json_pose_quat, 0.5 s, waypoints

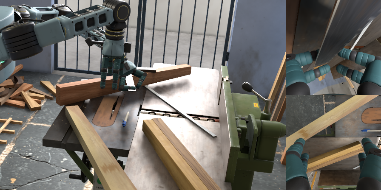R 529 -141 264, 0 0 -100, 0 100 0, 112, tips 19 -66 131, 19 66 131, -19 66 131, -19 -66 131. L 576 272 56, 59 -33 -73, 76 53 38, 11, tips 19 14 109, 19 -13 109, -19 -14 109, -19 14 109. Camera 744 -1552 818, -7 92 -39, 99 11 8
{"right": {"position": [0.529, -0.141, 0.264], "rotation": [0.001, -0.001, -1.000, 0.001], "gripper": 0.112, "thumb": [0.019, -0.066, 0.131], "index": [0.019, 0.066, 0.131], "middle": [-0.019, 0.066, 0.131], "ring": [-0.019, -0.066, 0.131]}, "left": {"position": [0.576, 0.272, 0.056], "rotation": [0.364, 0.486, 0.795, 0.016], "gripper": 0.011, "thumb": [0.019, 0.014, 0.109], "index": [0.019, -0.013, 0.109], "middle": [-0.019, -0.014, 0.109], "ring": [-0.019, 0.014, 0.109]}}

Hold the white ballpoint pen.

{"left": {"position": [0.569, 0.268, 0.060], "gripper": 0.033, "thumb": [0.019, 0.026, 0.111], "index": [0.019, -0.026, 0.110], "middle": [-0.019, -0.026, 0.110], "ring": [-0.019, 0.025, 0.110]}}
